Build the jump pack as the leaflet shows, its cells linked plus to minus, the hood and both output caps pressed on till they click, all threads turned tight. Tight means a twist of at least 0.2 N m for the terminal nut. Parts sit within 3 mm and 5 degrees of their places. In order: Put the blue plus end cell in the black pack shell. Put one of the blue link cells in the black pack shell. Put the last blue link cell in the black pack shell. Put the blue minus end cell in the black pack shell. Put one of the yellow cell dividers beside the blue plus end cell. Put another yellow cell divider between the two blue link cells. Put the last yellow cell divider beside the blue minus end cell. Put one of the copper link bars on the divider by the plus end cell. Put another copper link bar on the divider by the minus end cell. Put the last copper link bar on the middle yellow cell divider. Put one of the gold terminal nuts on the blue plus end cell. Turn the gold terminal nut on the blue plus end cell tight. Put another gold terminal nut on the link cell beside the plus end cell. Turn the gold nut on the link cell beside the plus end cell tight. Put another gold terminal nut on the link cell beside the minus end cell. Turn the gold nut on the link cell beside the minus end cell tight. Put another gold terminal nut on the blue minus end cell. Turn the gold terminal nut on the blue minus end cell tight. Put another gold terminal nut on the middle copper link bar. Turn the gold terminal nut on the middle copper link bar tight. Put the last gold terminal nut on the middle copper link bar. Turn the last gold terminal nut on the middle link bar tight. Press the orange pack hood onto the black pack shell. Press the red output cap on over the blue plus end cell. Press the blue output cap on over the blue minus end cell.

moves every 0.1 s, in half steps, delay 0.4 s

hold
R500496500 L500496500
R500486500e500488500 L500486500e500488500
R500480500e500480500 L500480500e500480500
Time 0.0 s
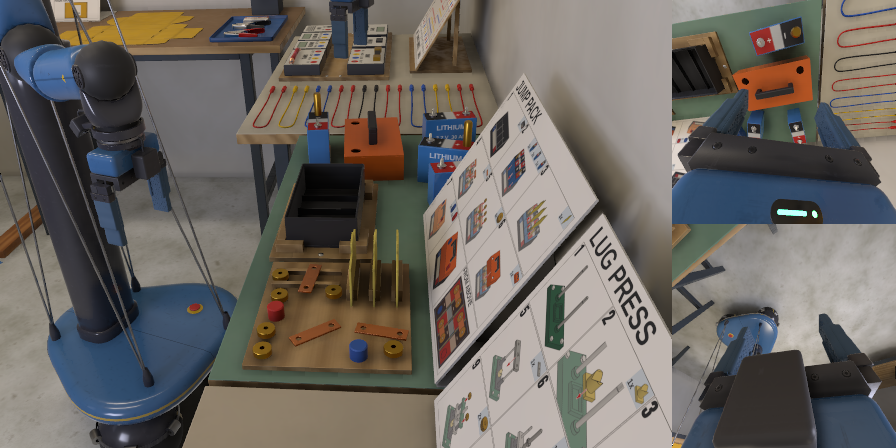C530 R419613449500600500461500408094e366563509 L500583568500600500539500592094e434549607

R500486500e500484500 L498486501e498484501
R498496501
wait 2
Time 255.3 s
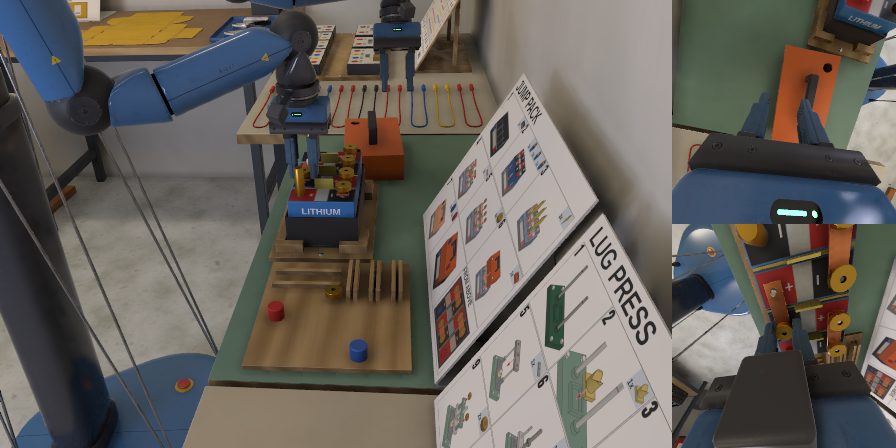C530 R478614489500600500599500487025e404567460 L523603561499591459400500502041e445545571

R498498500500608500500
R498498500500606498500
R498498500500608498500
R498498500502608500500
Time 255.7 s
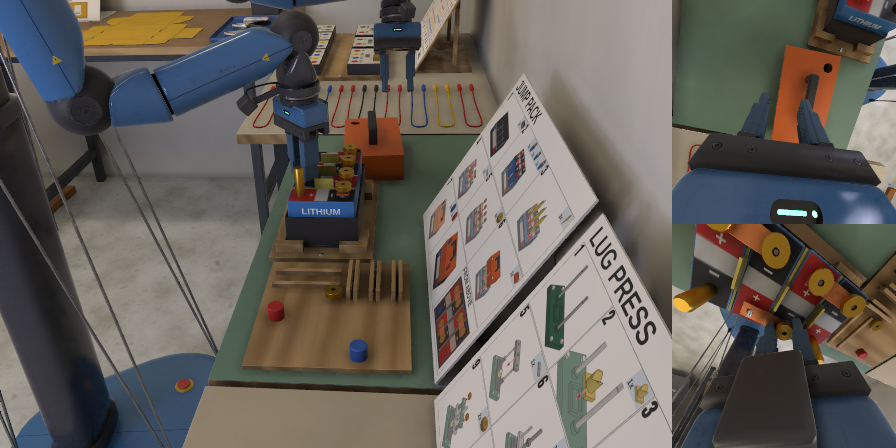C530 R478614489500600499550500413025e404567460 L523603561499591459400500502041e445545571

R498498500502608500500
R498498500500608500500
R498498500500608500500
R498498500502608500500
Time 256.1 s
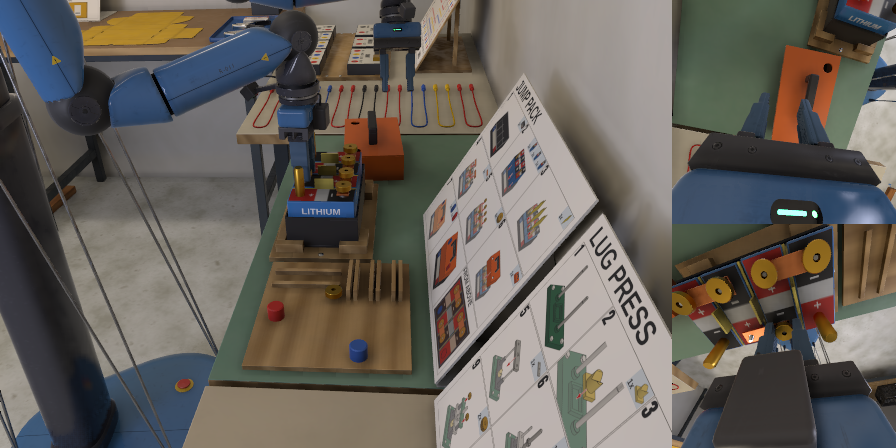C530 R478614489500600499471499404025e404567460 L523603561499591459400500502041e445545571

R500500500502606498500
R500500500500586500500
R500500500500564500500
R500500500500542500500
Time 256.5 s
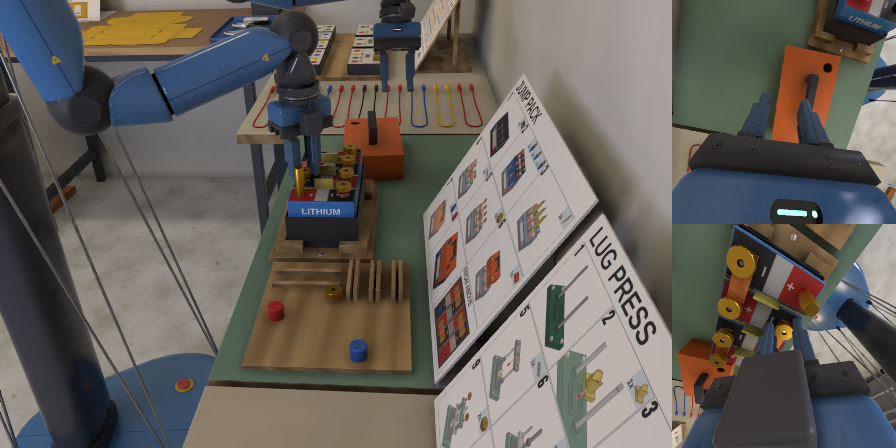C530 R477614489500600500411500455026e404567460 L523603561499591459400500502041e445545571

R500500500500526500500
R498500500500514500500
hold
hold
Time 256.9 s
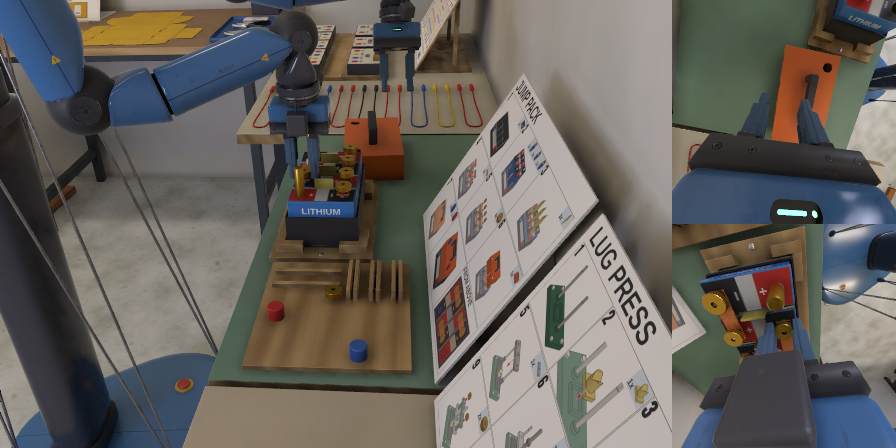C530 R478614489500600500401500511025e404567460 L523603561499591459400500502041e445545571

R500500498500514500500
R500500498500526500500
R500500500500520500500
hold
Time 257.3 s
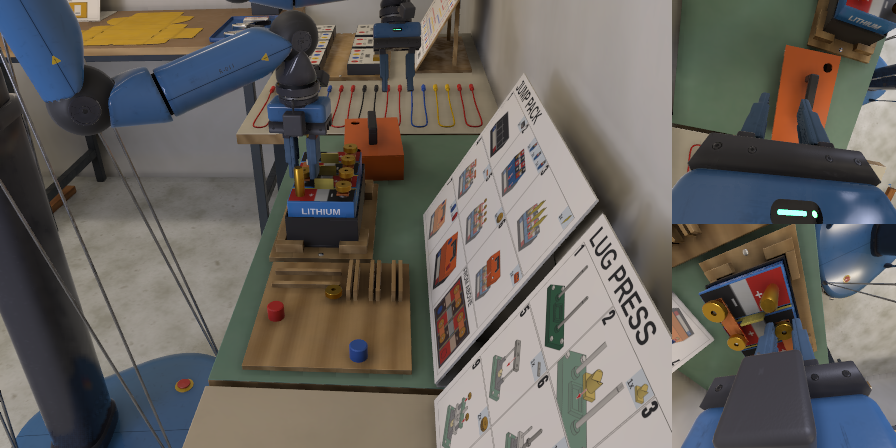C530 R478614489500600500402500520025e404567460 L523603561499591459400500502041e445545571

hold
hold
hold
hold
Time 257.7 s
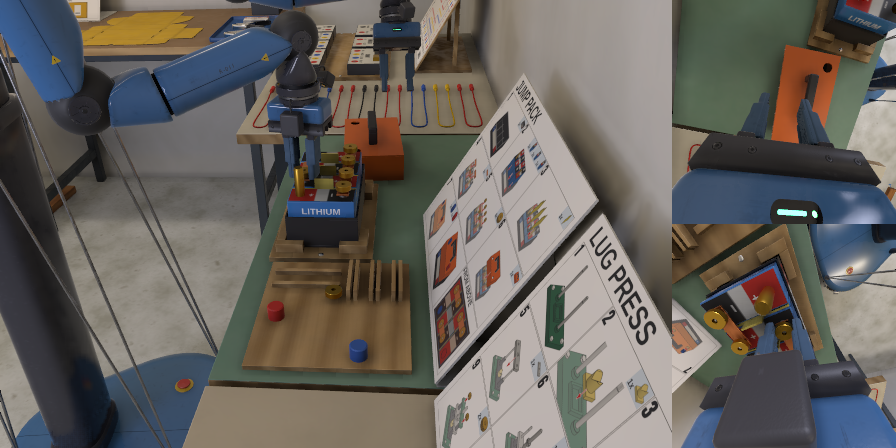C530 R478614489500600500405500531025e404567460 L523602561499591459400500502041e445545571

hold
hold
R500500500500502500510
R500500500500502500509
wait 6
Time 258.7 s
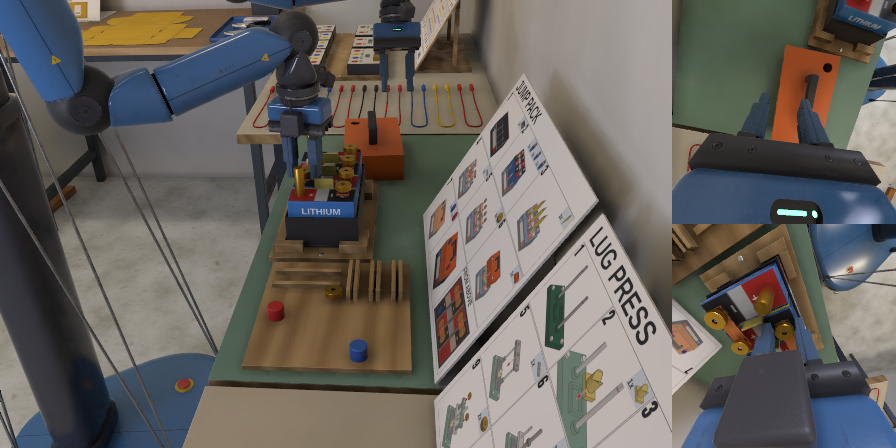C530 R478614489500600500405500532035e404567460 L523602561499591459400500502041e445545571

R500472500
R501446496500496498500
R507438474501474496500
R511442447501448496503
R515470425500430498500
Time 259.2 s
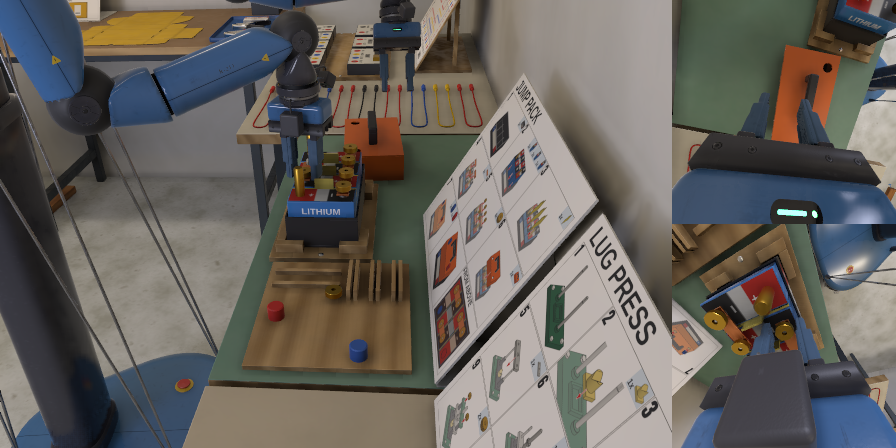C530 R478614489500600500405500532034e404567460 L523602561499591459400500502041e445545571

R517504415496420503500
R518526410495414505500
R518534410496412503500
R519538412498414500500
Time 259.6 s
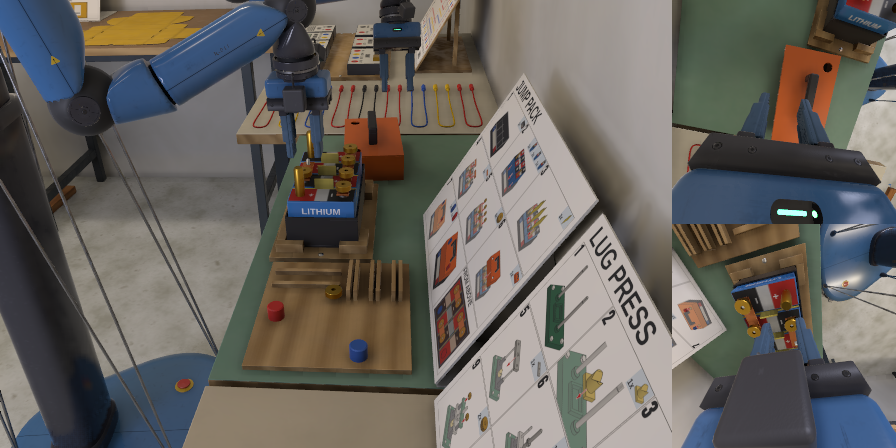C530 R480601482503600501400503506034e405567459 L523603562499591459400500502041e445545571

R519540412498414500500
R518544410498414500500
R519550412498414500500
R519558423500424498500
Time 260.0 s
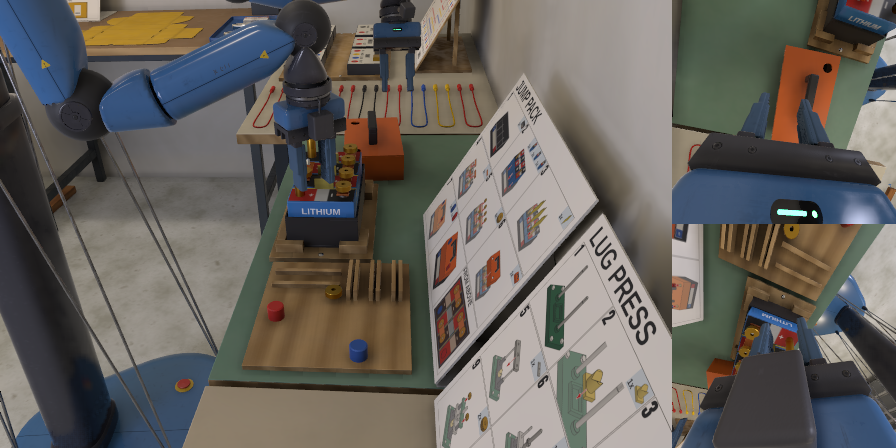C530 R484606462500600500417500445037e406567455 L523603561499591459400500502041e445545571

R515562436500438498500
R510552459498460498500
R505534483498482498500
R502516498
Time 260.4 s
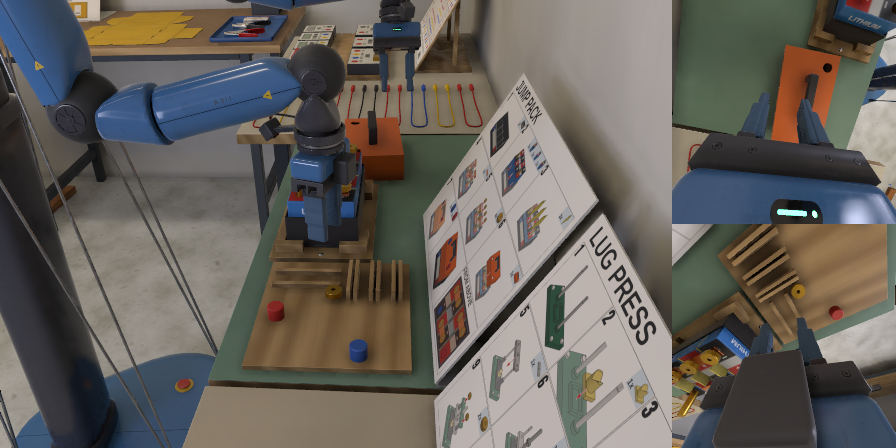C530 R488617443500600500466500406037e408566451 L523602561499591459400500502041e445545571

hold
R500500500500500500500
hold
R500504500
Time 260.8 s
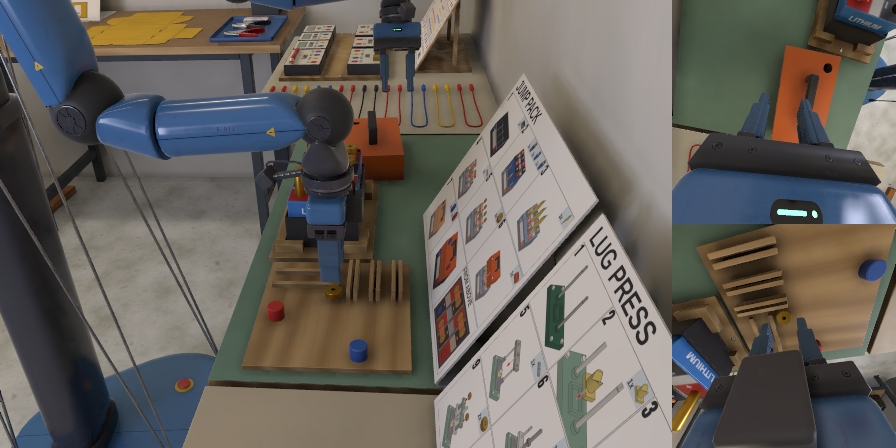C530 R490627435500600500491500400037e410566448 L523603561499591459400500502041e445545571

R500520500
R498538500500498500500
R498538500
R498528500500500500500
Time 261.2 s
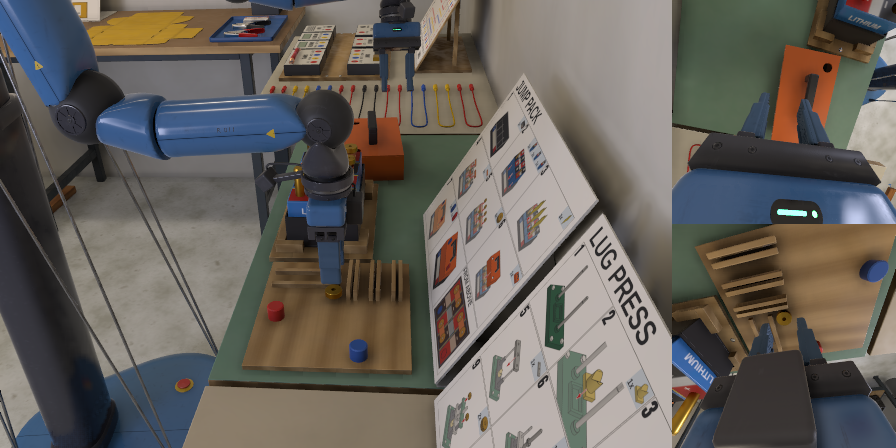C530 R490627436500600500491500400037e411566448 L523603561499591459400500502041e445545571

R500514500
hold
hold
R498500500500500500476
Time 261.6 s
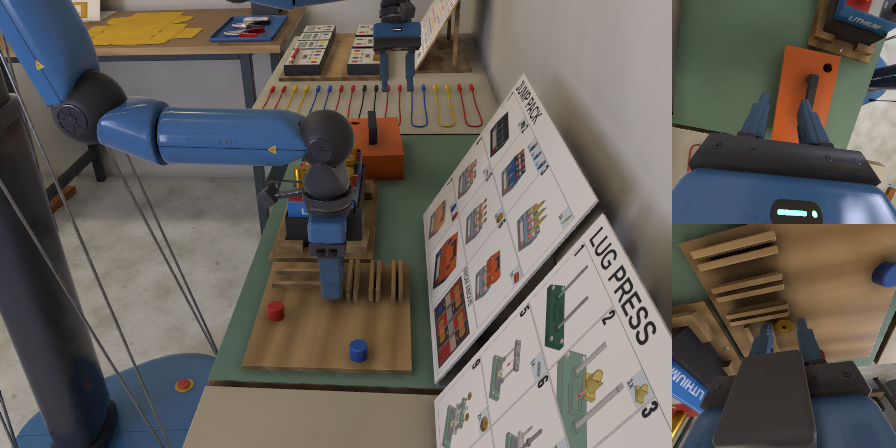C530 R489634436500600500492500400037e411566448 L523603561499591459400500502041e445545571

hold
R500500500
hold
hold
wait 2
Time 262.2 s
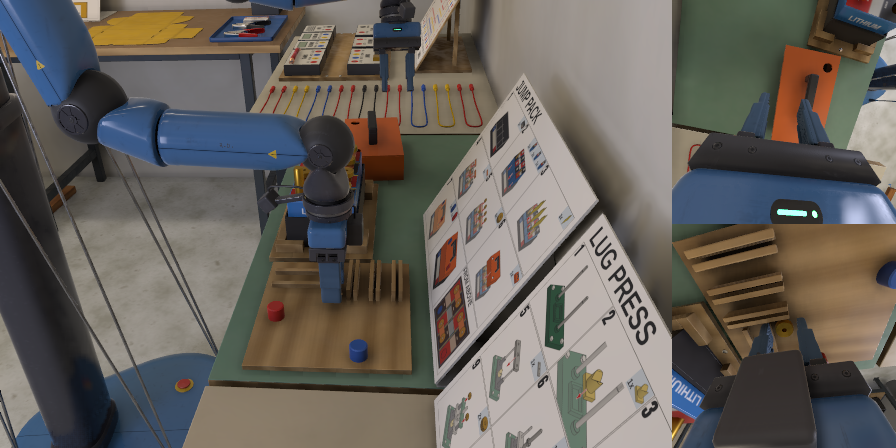C530 R489636436500600500492500400037e411565448 L523603561499591459400500502041e445545571

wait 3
R498476502500496500500
R498450509500488500500
R496432529500466500500
R494426550500440500500
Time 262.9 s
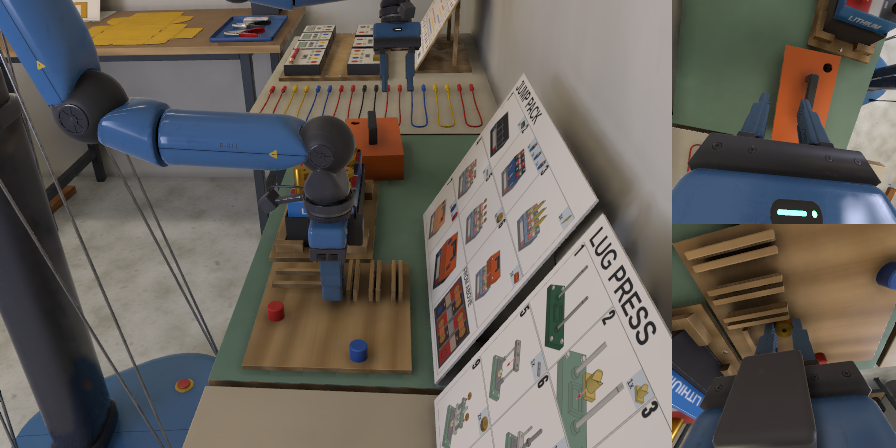C530 R489636436500600500492500400025e411565448 L523603561499591459400500502041e445545571

R495434562500424500500
R498448568500418502500
R500460569500416502500
R500466569500414500500
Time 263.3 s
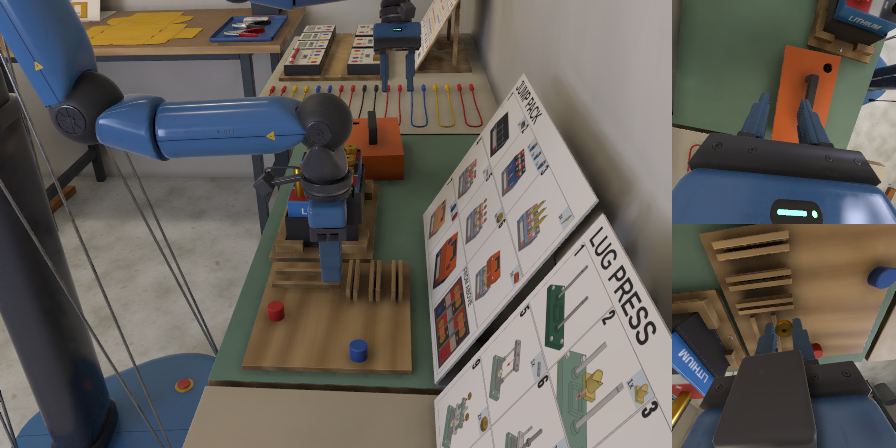C530 R489629437500600500499500400025e410566449 L523603561499591459400500502041e445545571

R500470569500414500500
R500470569500416502500
R500470569500416502500
R498470570502416500500
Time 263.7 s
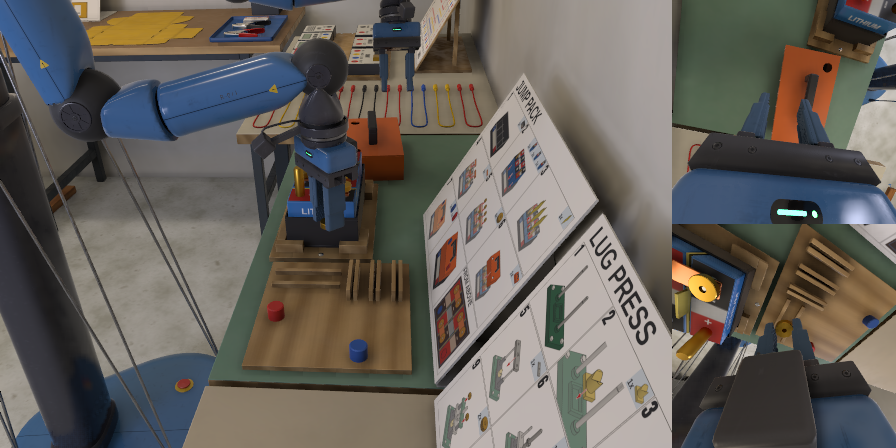C530 R488615451500600500554500416025e409566452 L523602562499591459400500502041e445545571

R496470568502416500500
R492472567500416500500
R490472568500416500500
R485474566500416498500
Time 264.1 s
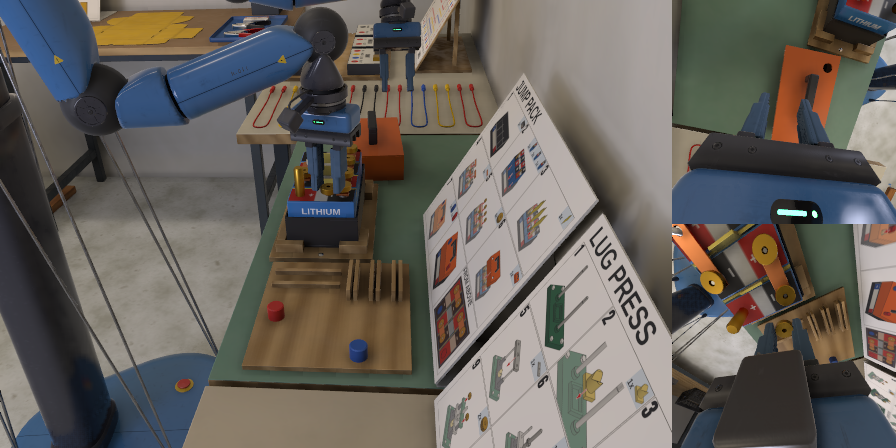C530 R488609466500600499594500465025e411565456 L523602561499591459400500502041e445545571

R481478565501416496500
R475482565501416496500
R469494559502422498500
R468506552500432502500
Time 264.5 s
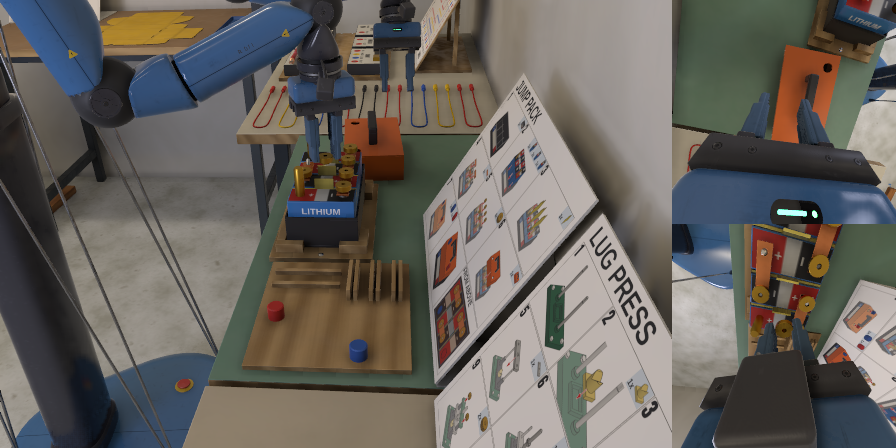C530 R487602483500600500593500537025e413565461 L523603561499591459400500502041e445545571

R478516531499454504500
R489522515499478504500
R495516505498492502500
hold
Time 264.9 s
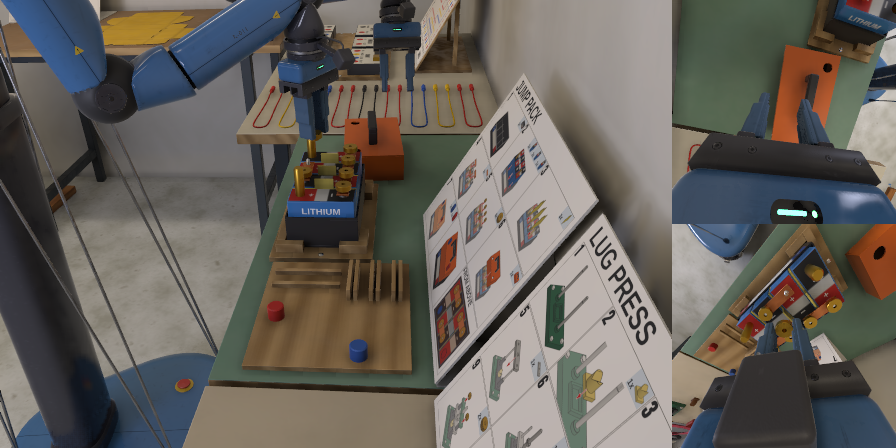C530 R482598497503600501554498584025e411565464 L523603561499591459400500502041e445545571

hold
hold
hold
R500518500
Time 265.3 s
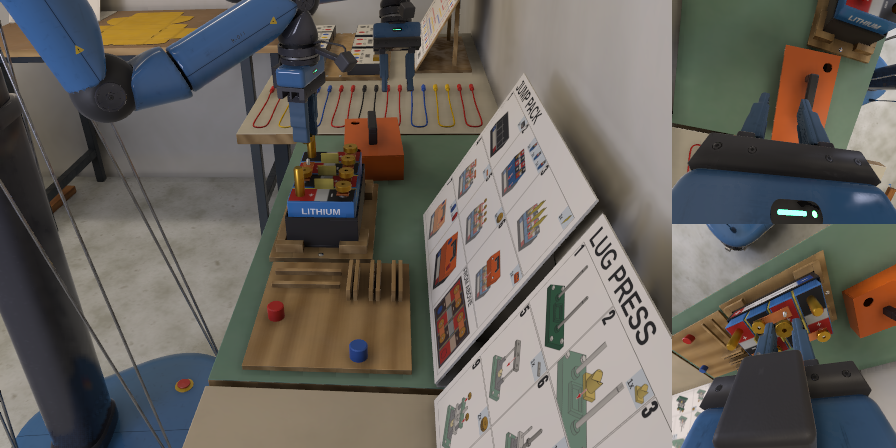C530 R478602502500600500533500594025e410565465 L523603561499591459400500502041e445545571

R500534500
R500534500
R500526502502500500500
R500518500
R498514500
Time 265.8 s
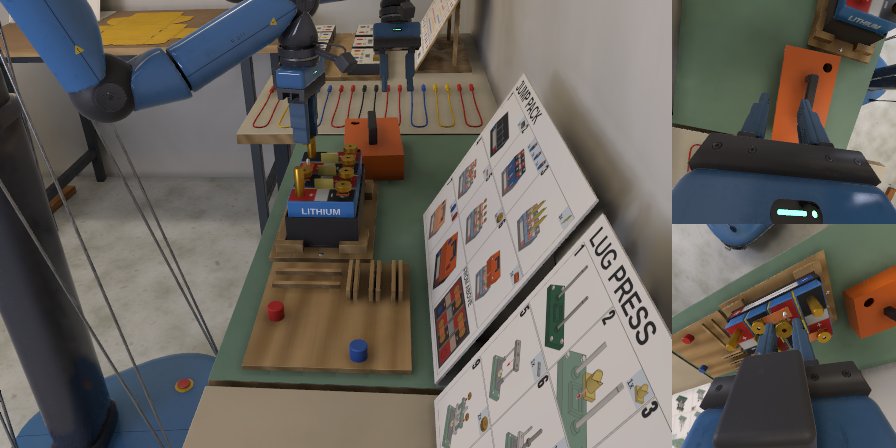C530 R478603502500600500533500594025e410565465 L523602561499591459400500502041e445545571

R498512500
R500510500
hold
hold
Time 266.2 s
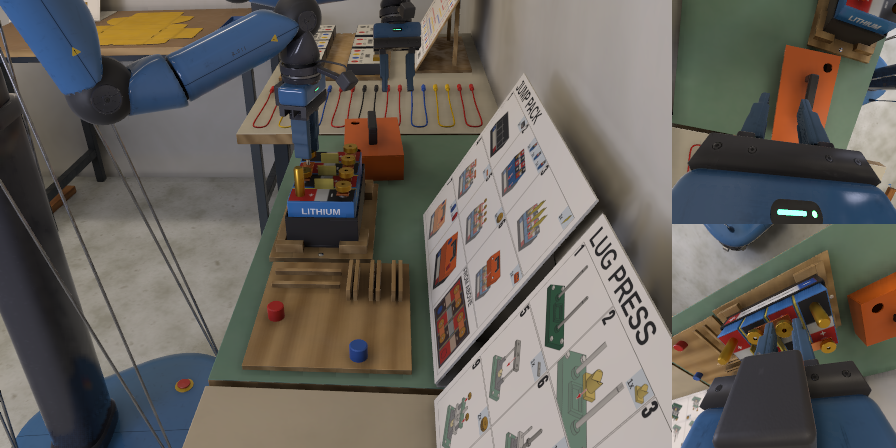C530 R478610502500600500533500594025e409565465 L523603561499591459400500502041e445545571

R500502498500544500500
R500502500500588500500
R500502500500604500500
R500502500500606500500
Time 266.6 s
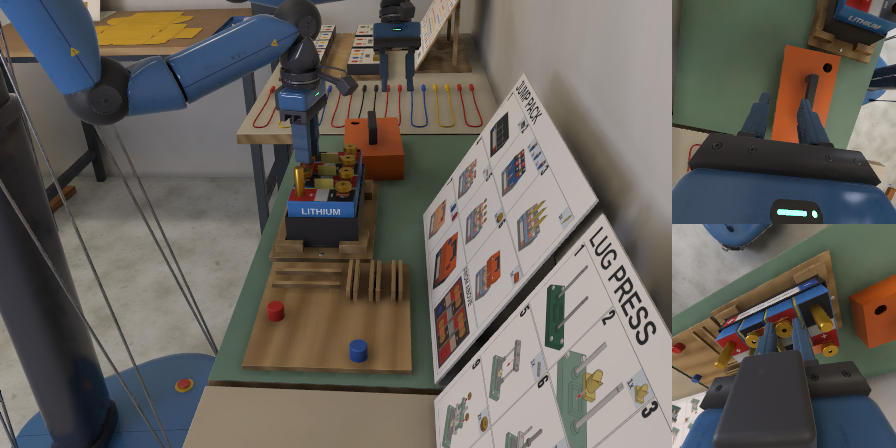C530 R478611502500600500533500594025e409565464 L523602561499591459400500502041e445545571

R500502500500606502500
R500502498500606502500
R500502498500606500500
R500502498500606500500
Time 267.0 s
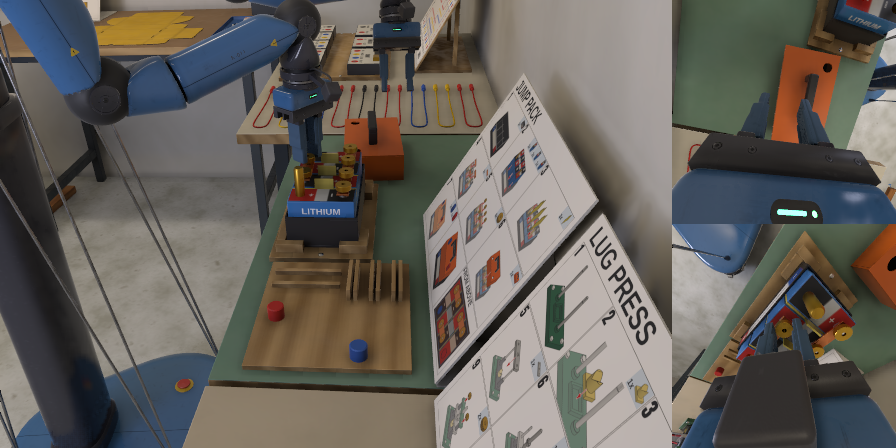C530 R478612502500600500576500565025e409565465 L523602561499591459400500502041e445545571

R500502498500606502500
R500502498500606502500
R500502498500606500500
R500502498500604500500
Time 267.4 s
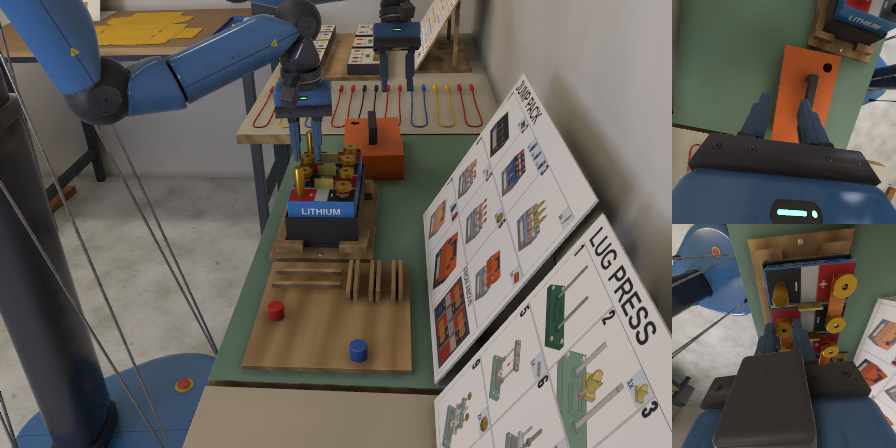C530 R478612502500600500600500491025e409565465 L523602562499591459400500502041e445545571

R500502498500604502500
R500502498500606502500
R500502498500606500500
R500502498500606500500
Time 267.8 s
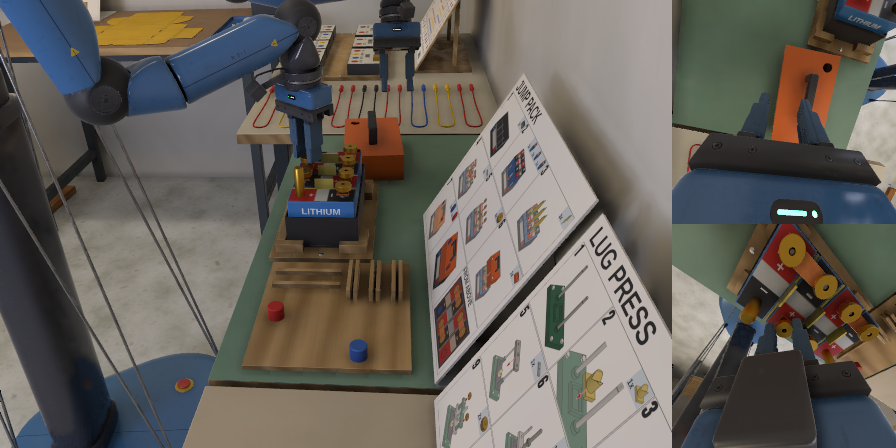C530 R479612502501600500563500423025e409565465 L523602562499591459400500502041e445545571

R498502498500606500500
R498502498500606500500
R498502498502606502500
R498502498502606502500
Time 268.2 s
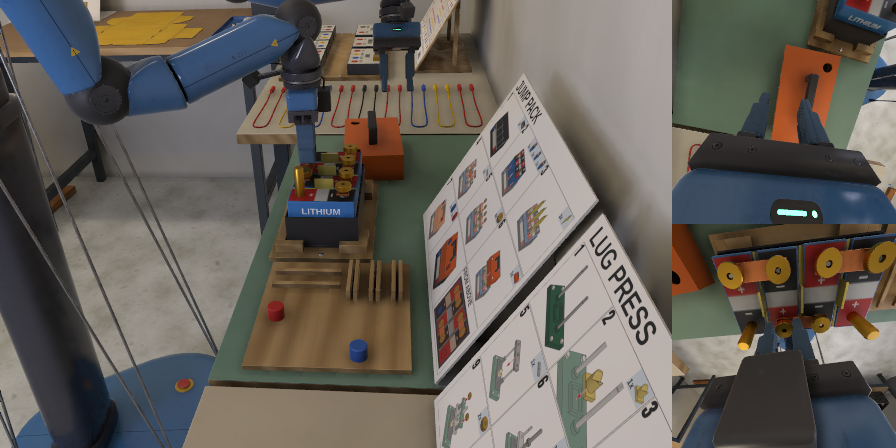C530 R479612502500600500490500401025e409565465 L523602562499591459400500502041e445545571

R498502498500604500500
R498502498498604500500
R498502498500606500500
R498502498500606500500
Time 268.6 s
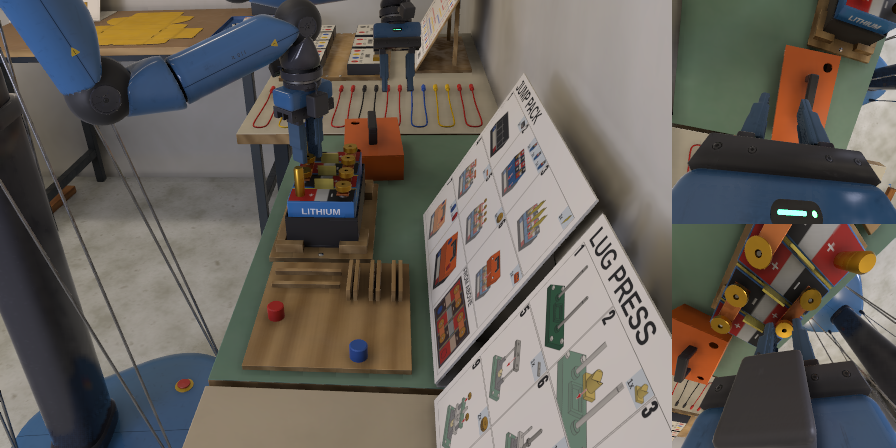C530 R479612502500600500428500430025e409565464 L523603561499591459400500502041e445545571

R498502500500606502500
R498502500500598502510
R498502498500560500508
R498502498500520500500
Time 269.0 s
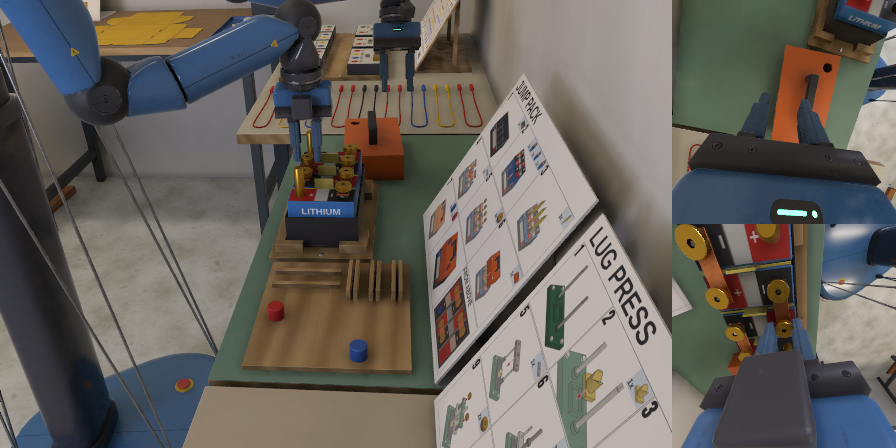C530 R478612502500600500400500502025e409565464 L523602561499591459400500502041e445545571

R500502500
R500500500500494500500
R500500500500456500500
R500500500500414500500
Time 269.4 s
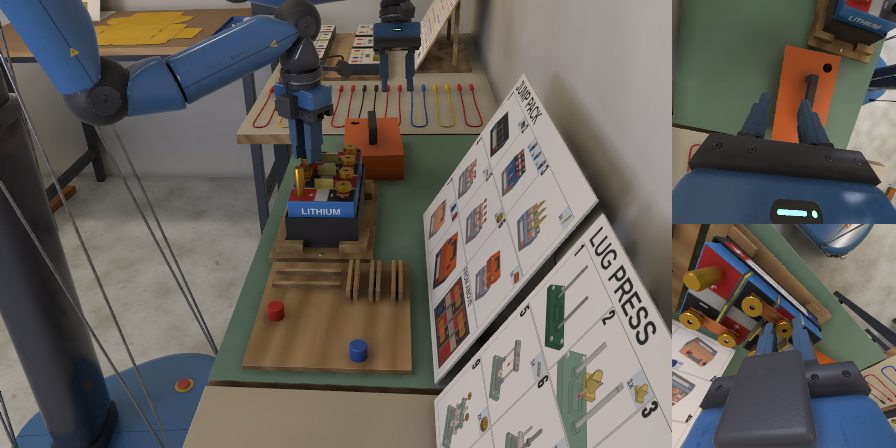C530 R478612502501600500429500570029e408565464 L523602561499591459400500502041e445545571

R500500500500396500500
R500502500500394500500
R500502500500394500500
R500500500500392500500
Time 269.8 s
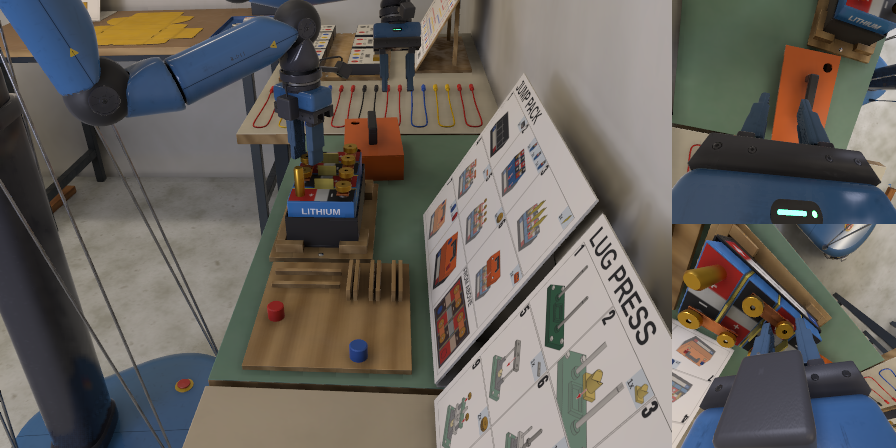C530 R478612502500600500421500561033e408565464 L523603561499591459400500502041e445545571

R500500500500392500500
R500500500500394500500
R498502500500394500500
R498502500500394498500
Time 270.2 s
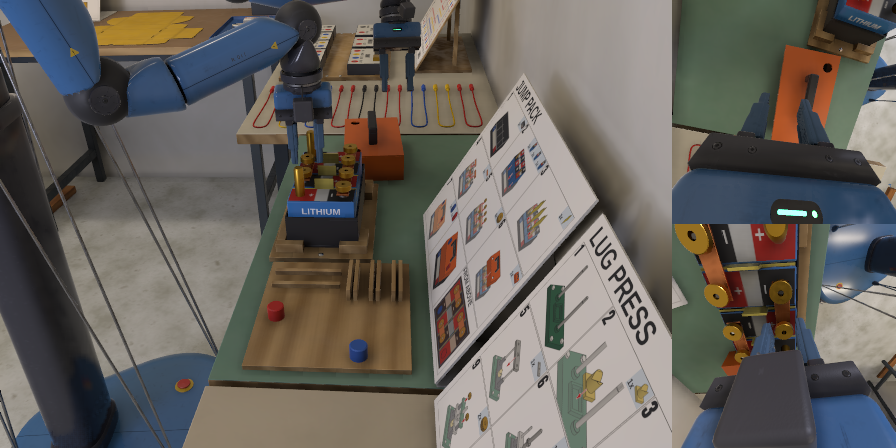C530 R478613502500600500401500486033e409565464 L523602561499591459400500502041e445545571

R500502500500392498500
R500500500500392500500
R500500500500394500500
R500500500500394500500
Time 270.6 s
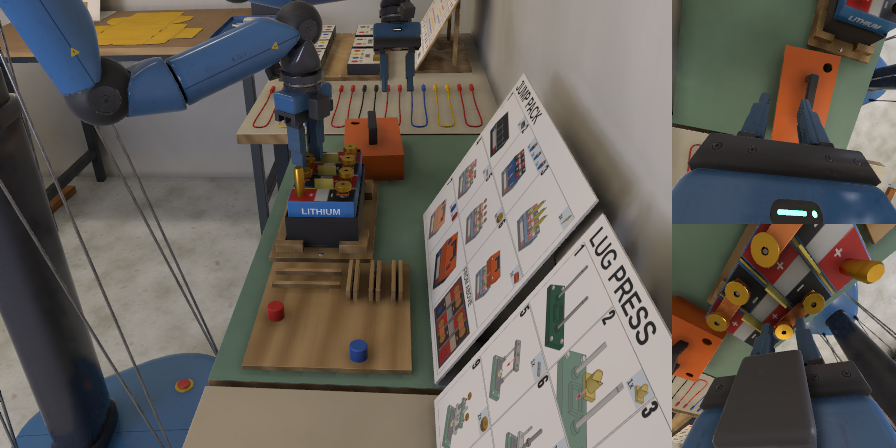C530 R478613502500600500442500418033e409565464 L523603561499591459400500502041e445545571

R500500500500394500500
R500500500500394500500
R500500500500392500500
R500500500500392498500
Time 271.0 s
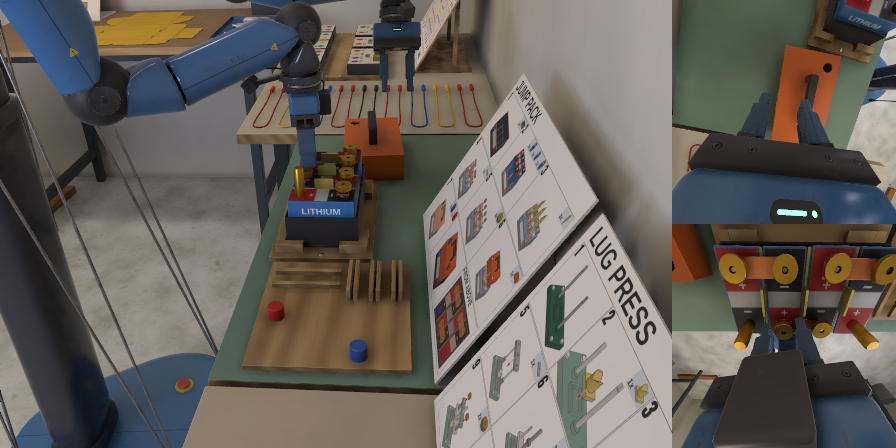C530 R478613502500600500510500401033e408565464 L523602561499591459400500502041e445545571

R498500500500394498500
R498500500500394500500
R500500498500392500500
R500498498500392500500
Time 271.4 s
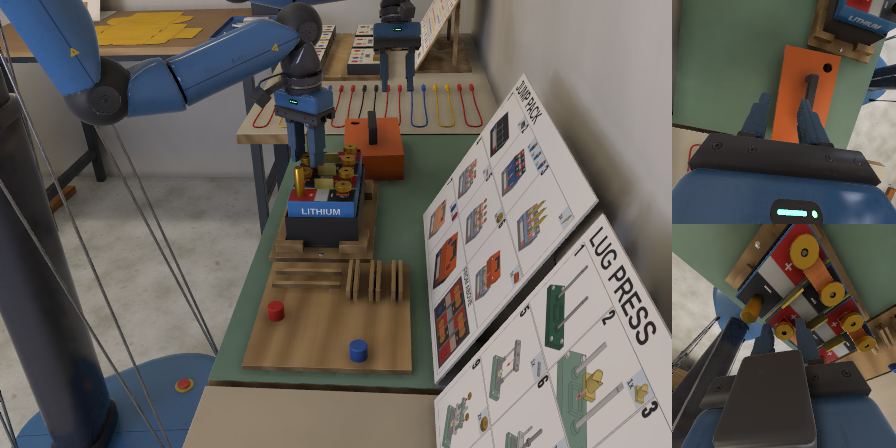C530 R478613502500600501585501447033e409565464 L523603561499591459400500502041e445545571

R500498500500394498500
R500500502500394498500
R498500500500394500500
R500500500500394500500
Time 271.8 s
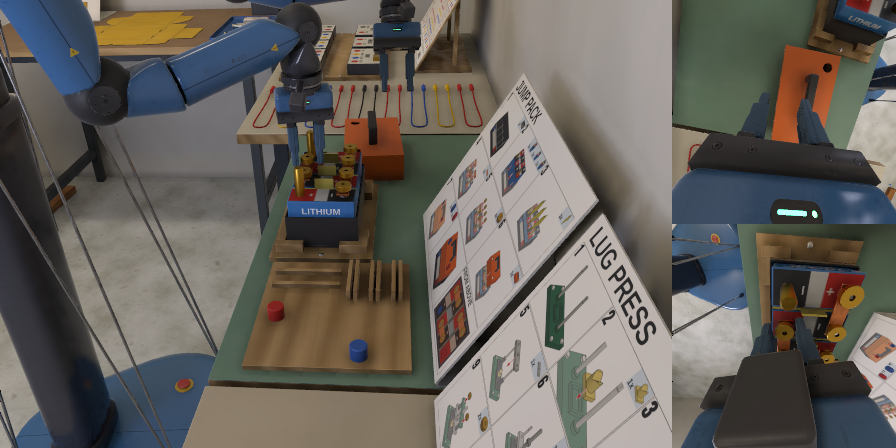C530 R478614502500600501597500526033e409565464 L523602561499591459400500502041e445545571

R500500500500392500500
R500500500500400498480
R500498500500436498500
R498498498500472500500
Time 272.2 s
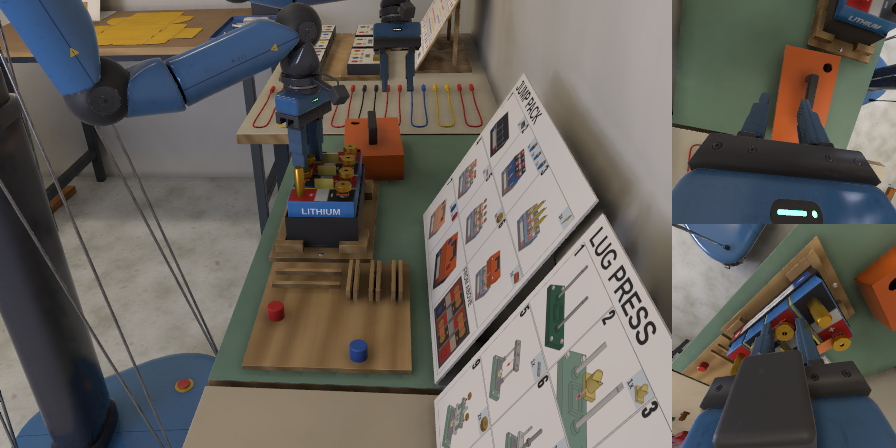C530 R478613502500600500548500588033e409565464 L523603561499591459400500502041e445545571

hold
R500500500
hold
hold
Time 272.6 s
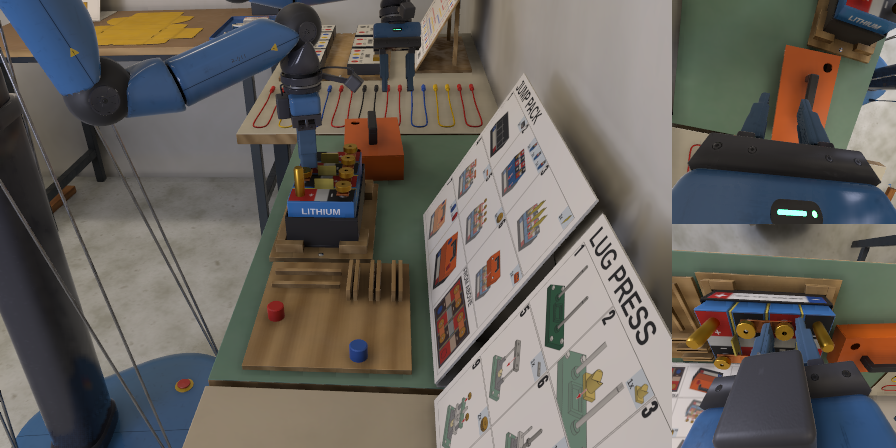C530 R478613502500600500483500598033e408565464 L523603561499591459400500502041e445545571

hold
hold
R500500500500546500500
R500500500500590500500
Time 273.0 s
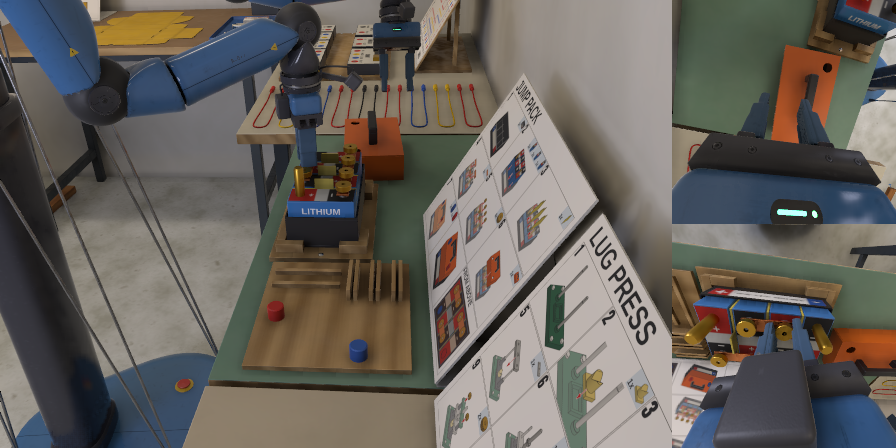C530 R478613502500600500479500598025e409565464 L523602561499591459400500502041e445545571

R500500500500606500500
R500500500500608500500
R500500498500608500500
R500500498500606500500
R500500498500608500500
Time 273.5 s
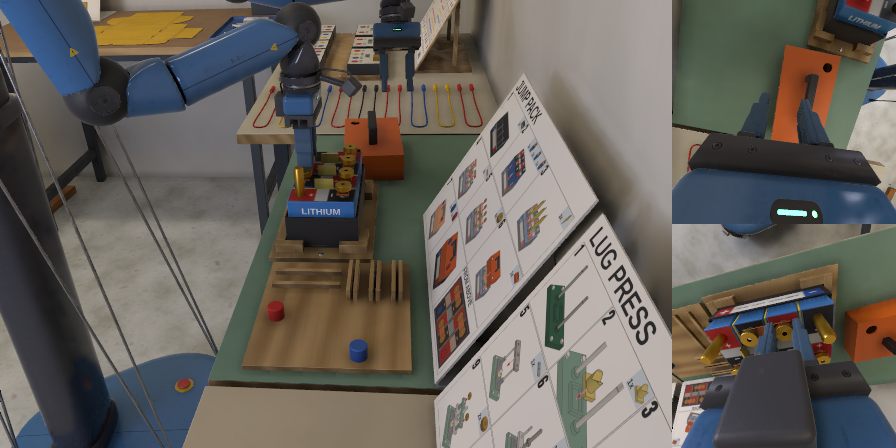C530 R478613502500600500512500599025e408565464 L523602561499591459400500502041e445545571

R500500498500608500500
R500500498500606500500
R500500498500608500500
R500500498500608500500
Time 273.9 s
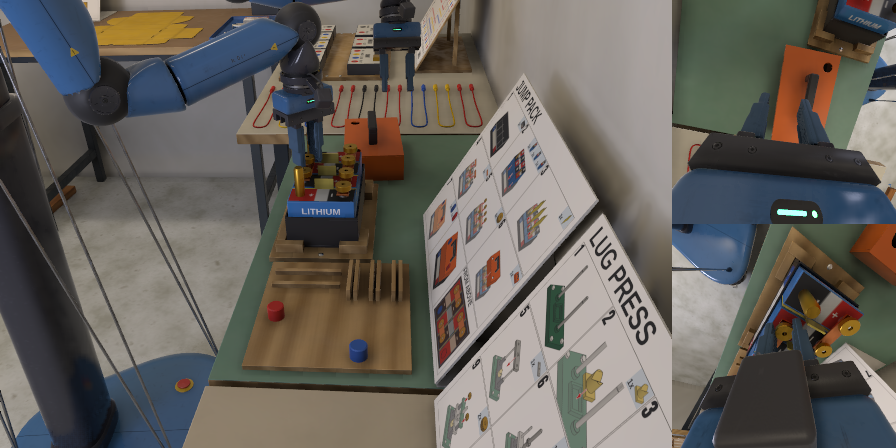C530 R478613502500600500586500550025e408565464 L523603562499591459400500502041e445545571

R500500498500608500500
R498500498502608500500
R498500498502606500500
R498500498500606502500
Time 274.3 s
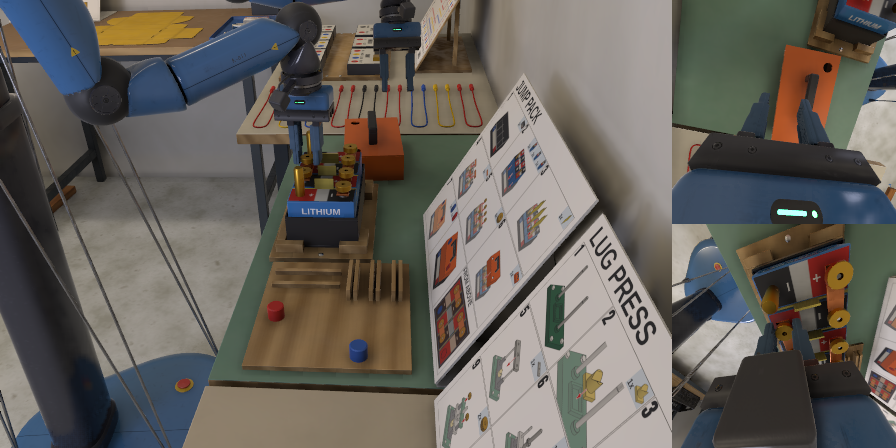C530 R479613502500600500596500471025e409565465 L523603562499591459400500502041e445545571

R498500498500608502500
R498500498500608502500
R498500498500608500500
R498500498500608500500
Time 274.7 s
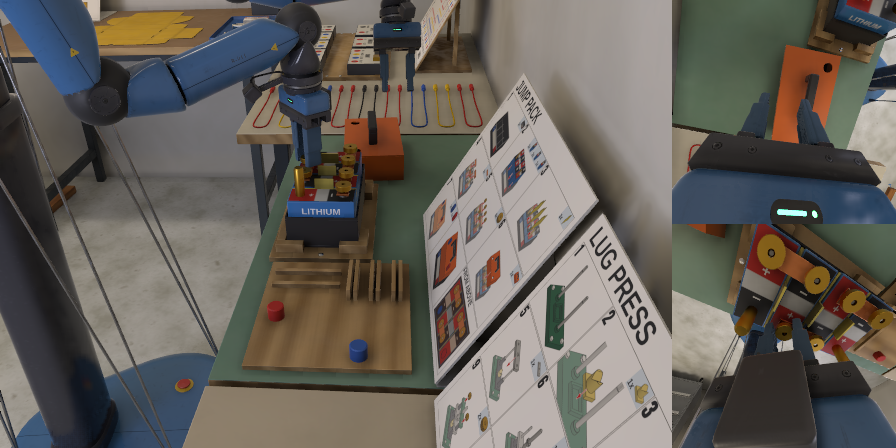C530 R479613502501600500554500416025e408565464 L523603561499591459400500502041e445545571

R498500500500608500500
R498500500502606500500
R498500500502606500500
R498500500500608500500
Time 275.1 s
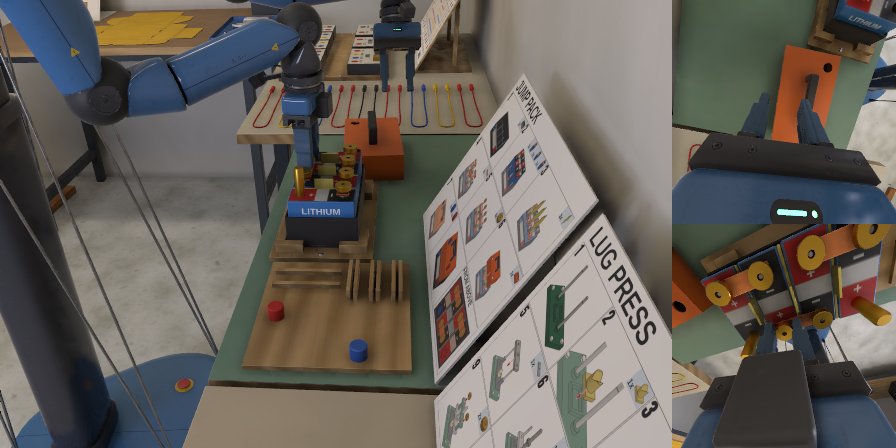C530 R479613502500600500465500406025e409565464 L523603561499591459400500502041e445545571

R498500500500608500500
R498500500500608500500
R498500500500608500500
R498500500502608500500
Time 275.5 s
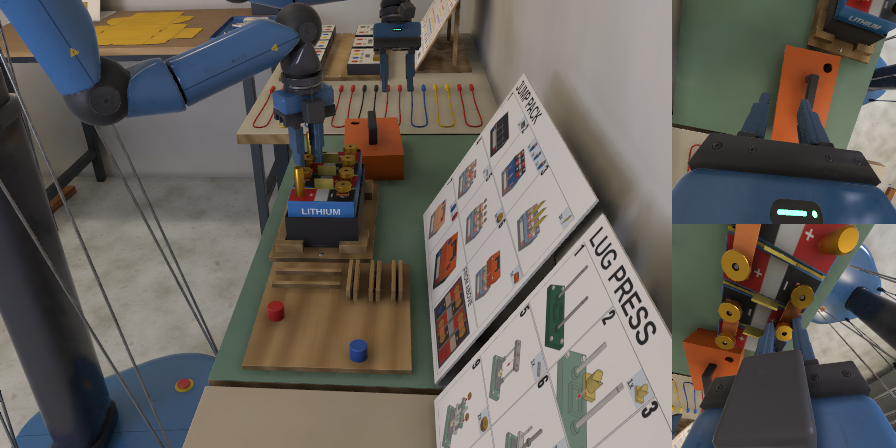C530 R479614502500600500408500461025e409565464 L523603561499591459400500502041e445545571

R500500502502600500510
R500500500500562500508
hold
hold
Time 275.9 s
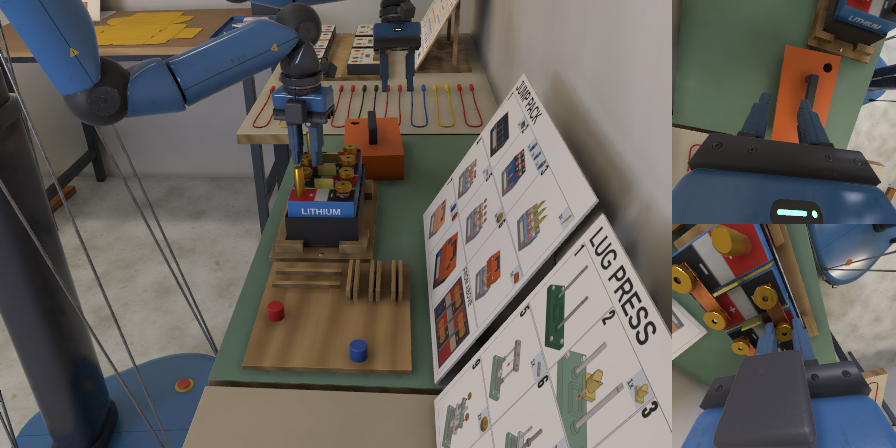C530 R478614502500600500409500541025e408565464 L523603561499591459400500502041e445545571

R500500500500500500500
hold
R500500500500492500500
R500498500500454500500
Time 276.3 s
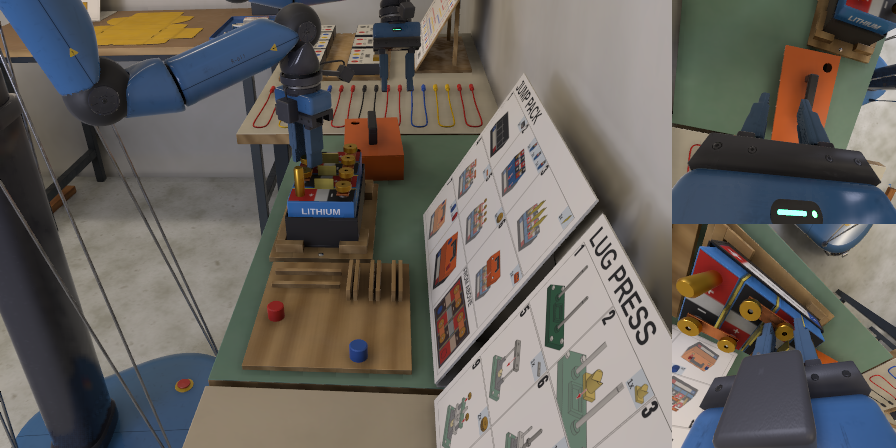C530 R478614502500600500430500571033e408565464 L523602561499591459400500502041e445545571

R500498500500416500500
R500500500500398500500
R500500500500394500500
R498500500500392500500
